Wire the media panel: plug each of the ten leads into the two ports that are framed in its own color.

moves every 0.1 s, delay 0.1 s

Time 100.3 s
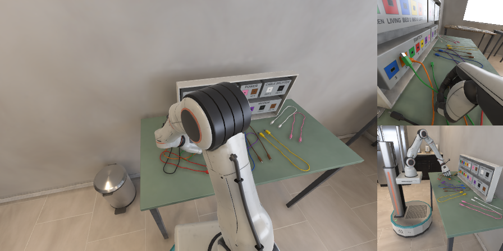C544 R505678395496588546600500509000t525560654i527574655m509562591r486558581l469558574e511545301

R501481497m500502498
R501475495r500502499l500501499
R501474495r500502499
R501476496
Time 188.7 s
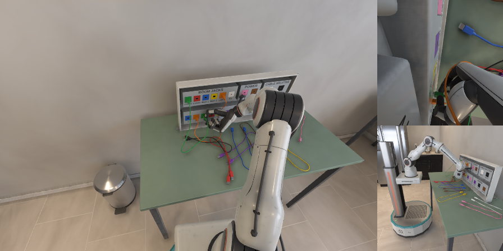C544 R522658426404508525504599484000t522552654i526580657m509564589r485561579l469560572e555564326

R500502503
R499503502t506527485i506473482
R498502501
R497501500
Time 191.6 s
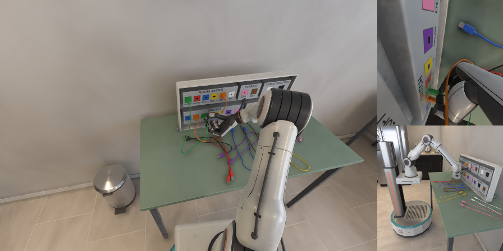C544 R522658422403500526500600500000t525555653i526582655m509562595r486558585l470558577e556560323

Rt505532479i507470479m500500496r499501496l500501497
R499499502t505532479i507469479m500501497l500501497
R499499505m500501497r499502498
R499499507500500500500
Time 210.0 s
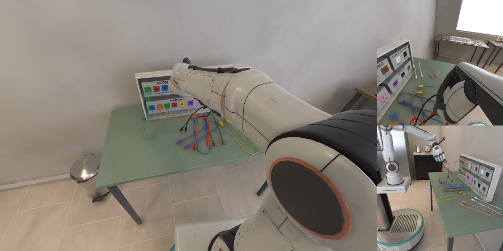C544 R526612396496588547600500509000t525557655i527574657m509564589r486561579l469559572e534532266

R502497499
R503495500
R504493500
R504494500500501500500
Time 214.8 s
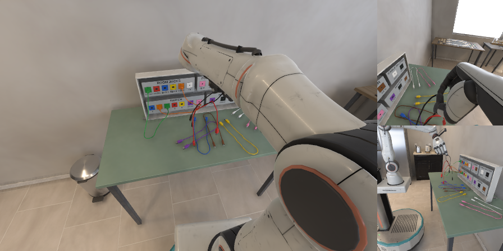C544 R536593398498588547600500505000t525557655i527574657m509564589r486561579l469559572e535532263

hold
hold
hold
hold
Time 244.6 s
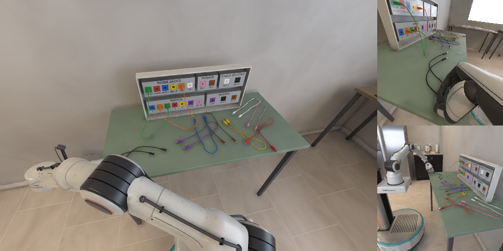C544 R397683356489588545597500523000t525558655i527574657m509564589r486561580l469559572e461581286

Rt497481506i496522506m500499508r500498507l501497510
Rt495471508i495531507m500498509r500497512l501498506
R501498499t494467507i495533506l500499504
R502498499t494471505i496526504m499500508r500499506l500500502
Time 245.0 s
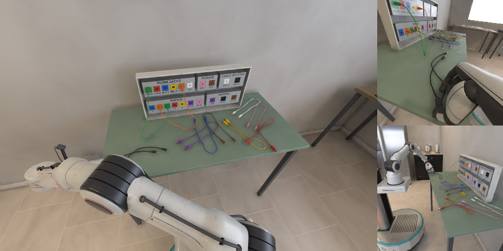C544 R397681356489588546597501523023t523537660i523599662m509562598r486557591l469557580e461580286

R502494500t495478503i497518502m499500507r500500503
R502487500t495485501l501500502
R503476500t496494500i500498500l501500502
R505469501t501508500i501491500
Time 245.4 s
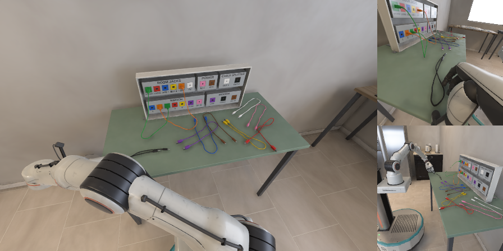C544 R398676356489588545597501523053t517515662i520616664m508562605r486557594l470557582e463577285

R510470502t505512500i501490500l500499502
R512475502
R509484501t503505499i500497499
hold
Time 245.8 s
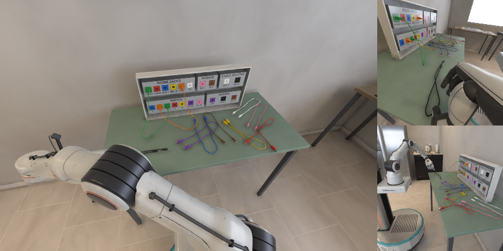C544 R401665356488588545597501524036t521527662i522606664m508562605r486557594l469556584e467569285

Rl501500500
hold
R502498500t501502495i501497495
R506494502499496500500t502508492i502492493
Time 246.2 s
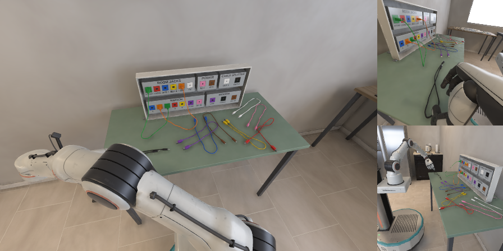C544 R401665357489588545597500523033t522529661i522604662m508562605r486557594l470556584e467569285

R511489504497491499500t502512494i502488495
R516484505495487498500t502510497i502489498
R519481506495484498500i501494499
R521479507495483498500i501497500
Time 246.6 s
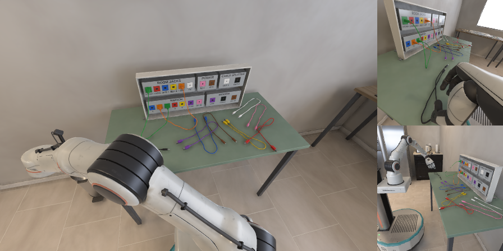C544 R407660359483591537591500541015t524540655i525592657m508562605r486557594l470556584e477558284

R522480508494483497500t500502500i500498500
R522480508494482496500t500503498i501494497m500500499r500500498l500500499
R522481508495483496500t500499500i500499500m500500501r500500499l500500501
R523481508496483496500t500503499i500496498m501500500l500499500
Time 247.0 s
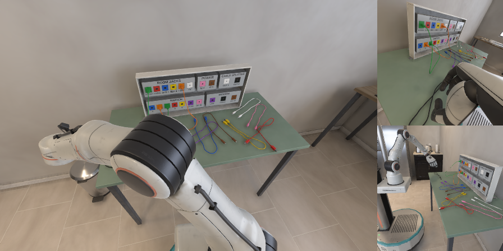C544 R414653361479594526579500562011t524543654i525589655m508562605r486557593l470556584e488549283

R524483508497483496500t500500501i499502501m500500501r500500501l500500501
R524483508497482496500
R524484509497482496500
R525485509498482496500
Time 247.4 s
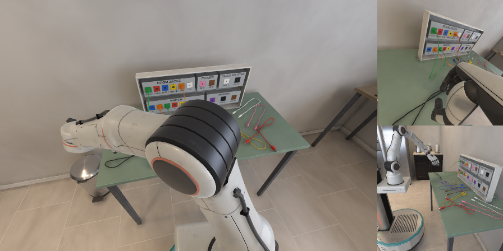C544 R425645365480597514556500583012t524543654i525590656m509562605r486557594l470556585e505539279

R526487509498482496500
R527488509498482497500
R529489510499482497500
R529490510500482498500
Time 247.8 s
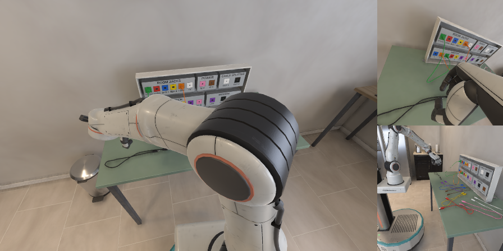C544 R437640369482598505531500595012t524543654i525590656m509562605r486557594l470556585e518535275

R530492510500482498500
R532494510500482498500
R533497510500482499500
R532500510500484501500
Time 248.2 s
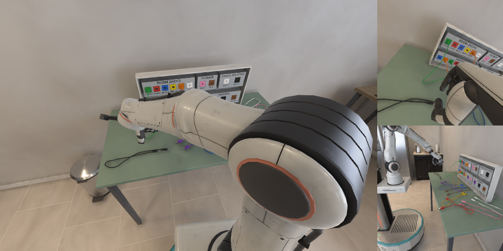C544 R450638374484599500503500600012t524543654i525590656m509562605r486557594l470556585e528533270

R530502509500486501500
R528503508500487501500
R524504507500489502500
R521505507500491502500
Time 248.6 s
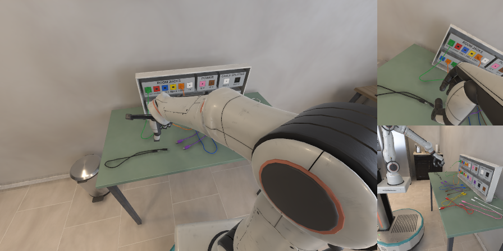C544 R461639378482598497483500599012t524543654i525590656m509562605r486557594l470556585e532532268

R521505506500492502500
R520505506499492502500
R520507506499493503500
R520509506499493503500
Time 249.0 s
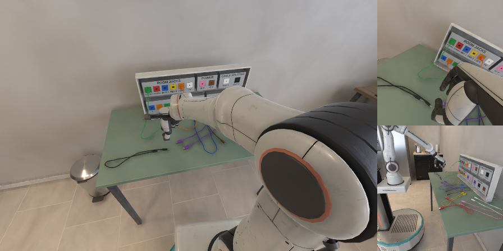C544 R470642381480598493471500596012t524543654i525590656m509562605r486557594l470556585e532532269

R521510506499493503500
R520509506499493504500
R521511507499493504500
R525516509498493505500
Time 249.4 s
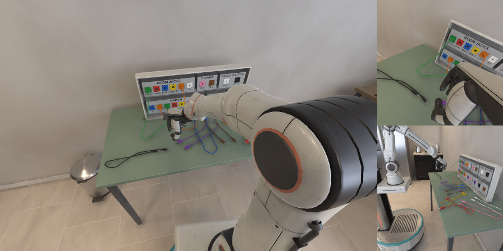C544 R479647383476596489461501592012t524543654i525590656m509562605r486557594l470556585e532533275

R530521510498492507500
R534524511497492508500
R535528512496493509500
R533529512496494509500
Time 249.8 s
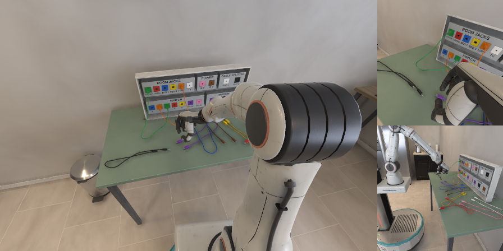C544 R492657388467592481451500587012t524543654i525590656m509562605r486557594l470556585e535537291

R529528510496495508500
R523523507496496506500
R518518505497498505500
R513513503498499503500
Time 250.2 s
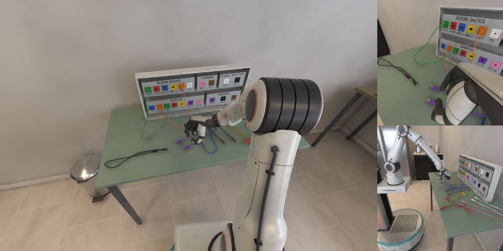C544 R502668391459587474446500584012t524543654i525590656m509562605r486557594l470556585e541545307

R507506501
R502501500500500500500
hold
hold
hold
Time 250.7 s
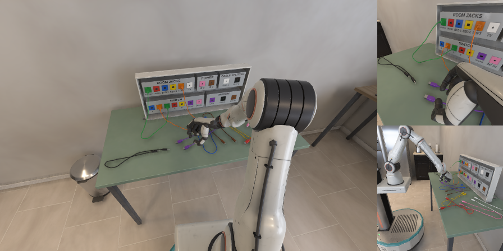C544 R504670392458586473445500584012t524543654i525590656m509562605r486557594l470556585e542546309

hold
R499498498
hold
hold
hold
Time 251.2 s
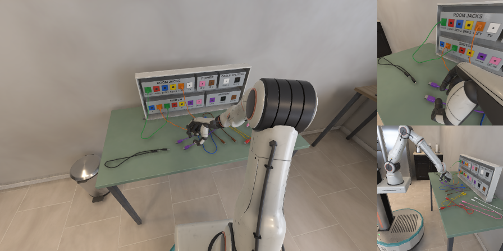C544 R503669392458586473445500584012t524543654i525590656m509562605r486557594l470556585e542546309

R493505496
R486510494500501500500
R484515494
R485517494500501500500
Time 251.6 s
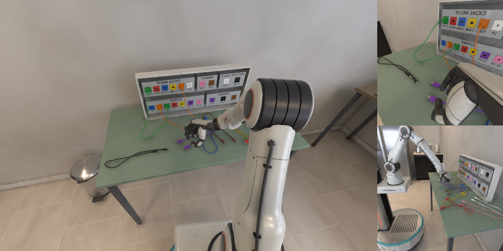C544 R499673390458586473446500584012t524543654i525590656m509562605r486557594l470556585e541547310

R491518496
R497517498
R500515499
R500513499
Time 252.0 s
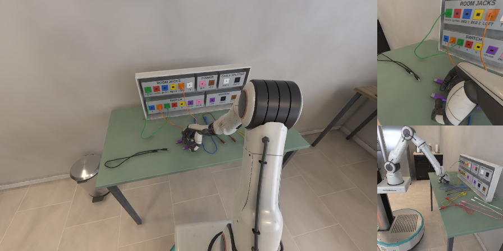C544 R496681389458586472446500584012t524543654i525590656m509562605r486557594l470556585e540549313

R500507499
hold
hold
Rt500505501i501496501
hold
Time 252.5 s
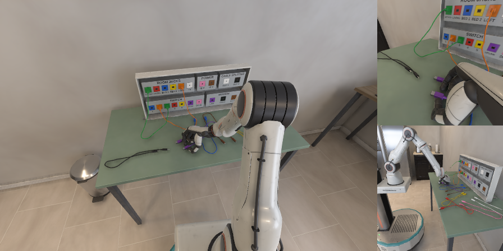C544 R496683389457586473446500584012t525543654i525590656m509562605r486557594l470556585e540550316

Ri500496500
Rt499503500i500495500
Ri500495500
Rt499502500i500495500
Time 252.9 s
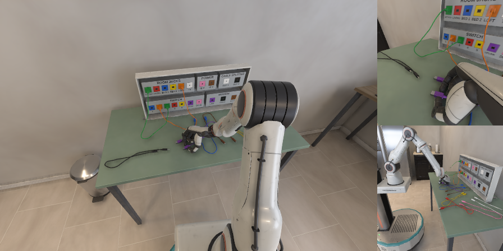C544 R496683389457586473446500584004t525548655i525585657m509562605r486557594l470556585e540550315

Rt499503500i500495500
Rt500503498i501496498r500500499
Rt501513493i503487492m500500496r500501496l501500497
Rt502523487i504478486m500500495r500500496
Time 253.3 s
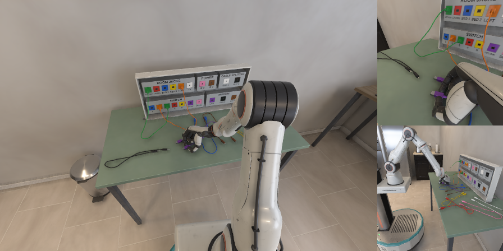C544 R496683389457586473446500584001t525549654i526582657m509561605r486557594l470556585e540550315

Rt502523488i504478486r500500496l501501496
Rt502519491i503480489m500500495r500500496l501501496
R501498499t502515494i501484492m500500496r500500496
R501496499t501514495i502485493m500500496r500501496l501501497
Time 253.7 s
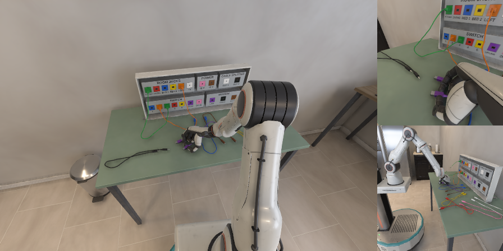C544 R496683389457586473446500584000t525551653i526581656m509562598r486557588l470557580e540550315

R500492499t501513494i503486493m500500496r500501496l500501497
R500488499t501511495i501488494m501500496r499501496l500501497
R500484499m501500496r499501496l500501497
R500480500m500501496r499501496l500501497
